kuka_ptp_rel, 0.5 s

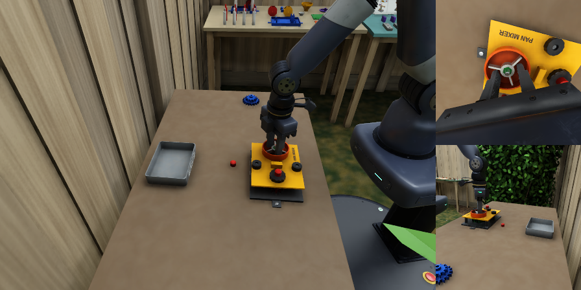R joints 9 36 107 0 37 -26, 423 -58 67, 0 0 -100, -28 96 0, 35. Torso joints 449. Base. Camera 671 557 617, -10 -76 -64, -99 14 -2

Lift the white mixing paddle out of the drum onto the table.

PTP_REL {A1 0.08, A2 0.12, A3 0.00, A4 -0.04, A5 -0.04, A6 -0.06}
GRIP(1.7)
